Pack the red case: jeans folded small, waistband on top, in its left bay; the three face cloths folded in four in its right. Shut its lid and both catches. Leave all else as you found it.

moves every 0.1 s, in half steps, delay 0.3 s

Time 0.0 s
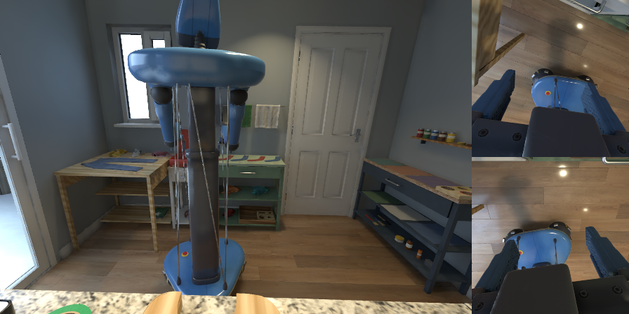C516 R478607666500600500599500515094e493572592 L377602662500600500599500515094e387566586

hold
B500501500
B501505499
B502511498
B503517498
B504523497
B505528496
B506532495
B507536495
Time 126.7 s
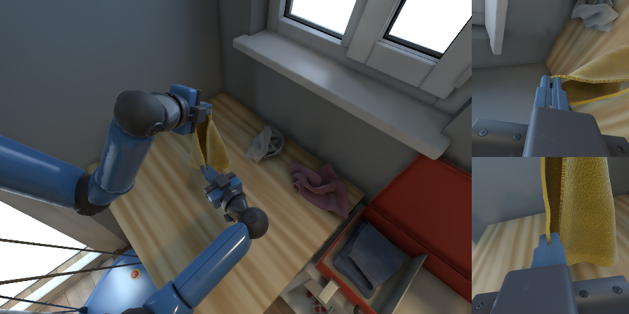C553 R476643347441514580580500560002e452634246 L481597362534559574476581447003e411625316

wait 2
R505498492499502497500 L501500496496496495500
R511496483498504492500 L502500494490494489500
R515496477498504489500 L502500489487492484500
R519494472497504486500 L502500487482488481500
R520494470495506485500 L503500485480488480500
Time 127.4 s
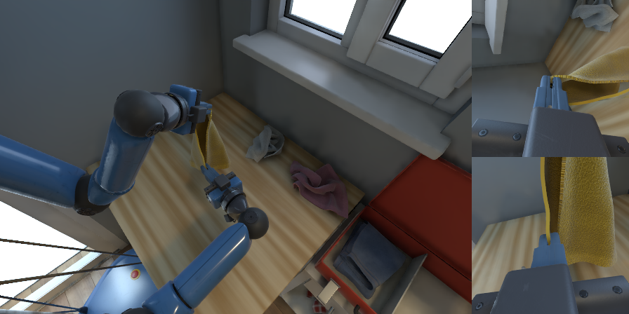C553 R476642346442515580581499559002e451635244 L482597362534559573479580445003e412624316

R520492470495506485500 L502500487481488478500
R520492470495506485500 L500502486481488478500
R520492470497506483500 L501502484481490478500
R520492470497506483500 L503502485480490480500
R519492472495506485500 L503502485480488480500
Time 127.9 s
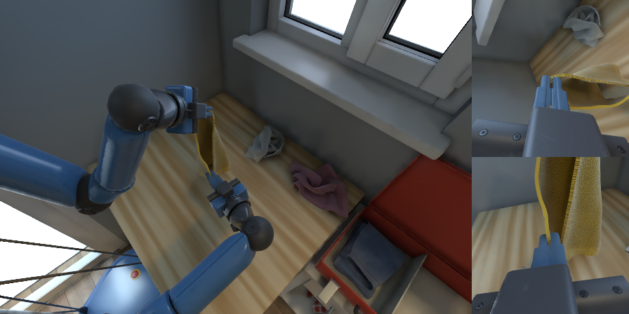C553 R482641338449526582583490555002e449635241 L482597358539564566500572430003e412624316

R519492472495506485500 L503502485481488478500
R519490472497506483500 L504504483481488478500
R519490472497506483500 L503502485483488479500
R519492472495506485500 L503502485483488479500
R520492473495506485500 L504502483481490478500
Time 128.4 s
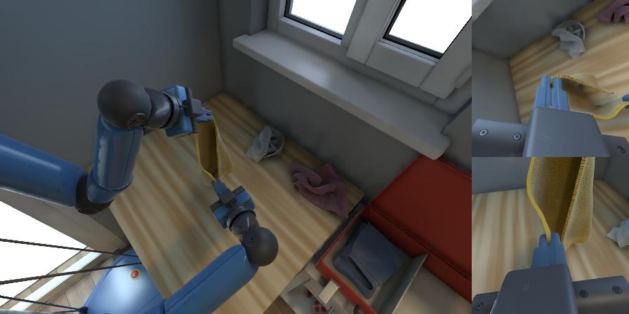C553 R487639330458536583584480551002e447636238 L483598354545567558521555419003e411625316

R520490473497506483500 L502504482481490478500
R519490472497506483500 L502504482480488480500
R518490473495506485500 L504502483481488478500
R518490473495506485500 L504502483481488478500
R518490473497506483500 L505504482481490478500
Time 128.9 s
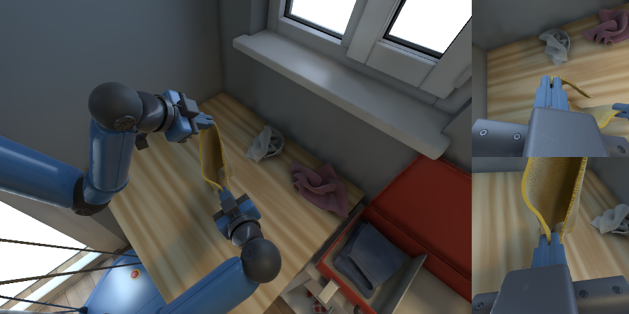C553 R492636322469545584583470547002e445636235 L484599350553567552539534415003e408626316

R519490474497506483500 L505504482481490478500
R519490474495506485500 L504504483481488478500
R518490473495506485500 L504504483483488479500
R518490473495506485500 L505504482480488480500
R516490475497506483500 L503504481475488484500
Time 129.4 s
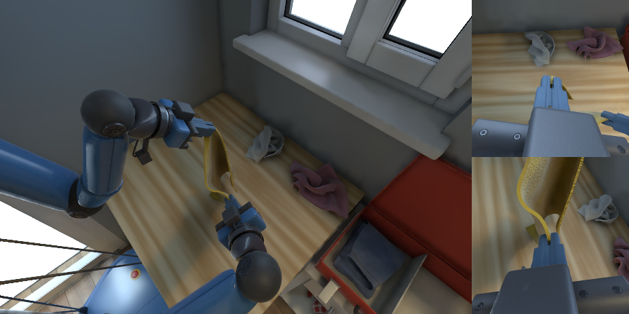C553 R498634314481552583580460544002e443637234 L485600345561564546553509416003e403629315

R518490476497506483500 L503504481471486486500
R519490474495506485500 L505504482470486487500
R518490473495506485500 L505504482469486489500
R518488473497506483500 L505504482469484489500
R519488474497506483500 L505506482469484489500
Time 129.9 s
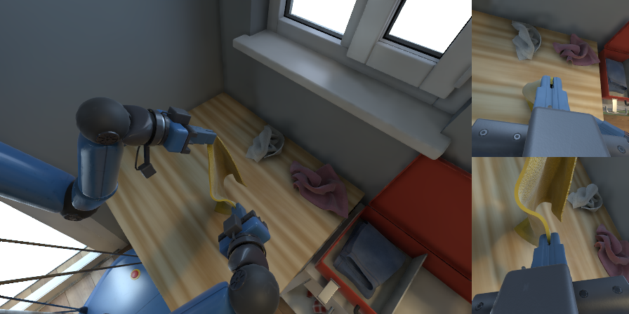C553 R502631307494558581576450541002e442637233 L486602340566564539563480425003e402629314

R519488474495506485500 L503508481467486488500
R519486474495506485500 L502506482467486488500
R519486474497506483500 L504506483469486489500
R518486476497506483500 L505508482469486489500
R518486476495508485500 L503508481469484489500
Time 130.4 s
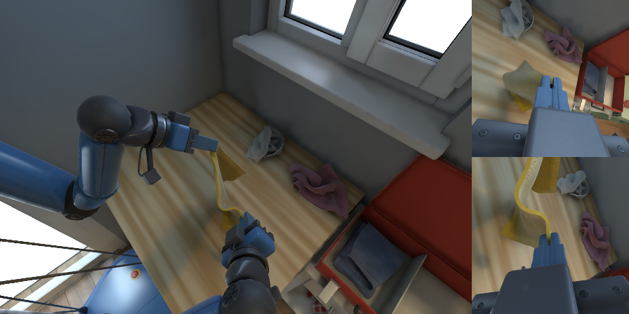C553 R507628300507561579571442539002e441637232 L487603335568567529569453445003e401629315

R519484474495506485500 L503508481467484488500
R519484474497506483500 L503510481468486486500
R518484476497506483500 L503510481470486487500
R518484476495506482500 L504510479469486489500
R518482476497506483500 L504512479467486488500
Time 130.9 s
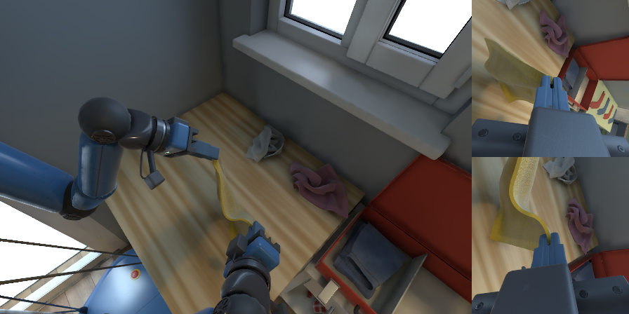C553 R513624293520563575564433538002e440637232 L488606330572567518569433472003e398631315

R518482476495506485500 L504512479467484488500
R517482478495506485500 L504510479469484489500
R517482478497506483500 L504512479469486489500
R517482478497506483500 L505514477470486487500
R519480479495506485500 L504514476470484487500
